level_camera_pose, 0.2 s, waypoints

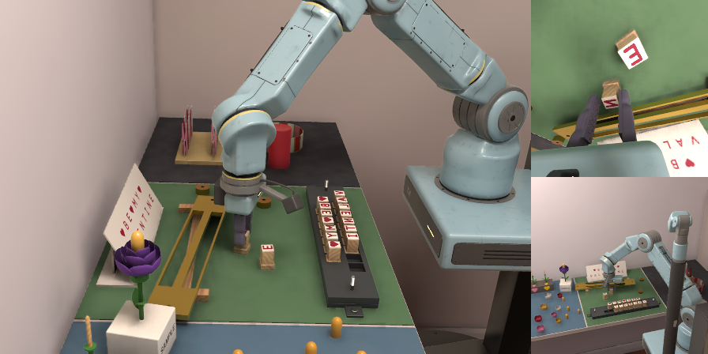R -21 506 878, 0 100 0, -25 0 -97, 28. Camera 540, 2 41 91, 100 -4 0
R495626469500600500475500403028

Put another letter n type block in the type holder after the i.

R495627470500600500474500403011
